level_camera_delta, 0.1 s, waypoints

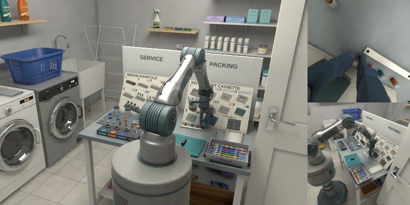R 330 768 1529, 0 100 1, -100 0 10, 12. Base. Camera 786, 1 37 93, 100 -2 0

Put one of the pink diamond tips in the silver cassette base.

R500500500501499501499 B500500500
